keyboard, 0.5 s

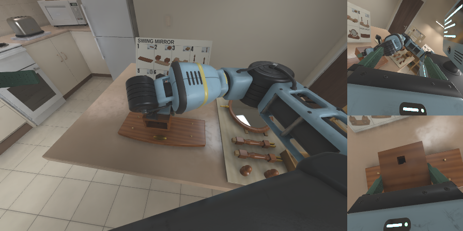R -57 346 352, 9 82 57, 99 0 -15, 100. L -210 74 124, 92 7 39, 38 -37 -85, 110. Base. Camera 448, 0 72 69, 100 0 0

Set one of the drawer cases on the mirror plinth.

R> a14 f10 s6 x12
